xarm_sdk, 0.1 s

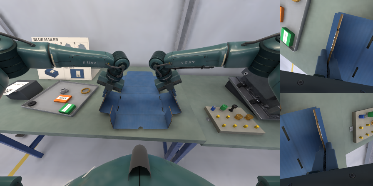R 479 -178 76, 0 -50 -86, 1 -86 50, 2. L 474 179 76, -1 49 -87, 1 -87 -49, 2. Base. Head 0 41. Camera 113 0 406, 75 0 -66, 0 -100 0
right.set_servo_cartesian([479.2, -177.8, 76.2, 149.7, 0.2, 0.5])
right.set_gripper_position(15)
left.set_servo_cartesian([474.2, 179.3, 75.5, -150.5, 0.1, 0.5])
left.set_gripper_position(17)
base.move(0.0, 0.0, 0.0)
head.move(-0.1, 41.3)

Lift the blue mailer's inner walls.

right.set_servo_cartesian([479.1, -166.0, 93.5, 152.8, 0.1, 0.5])
right.set_gripper_position(0)
left.set_servo_cartesian([474.7, 167.7, 92.5, -153.2, -0.1, 0.5])
left.set_gripper_position(0)
base.move(0.0, 0.1, 0.0)
head.move(-0.2, 41.2)
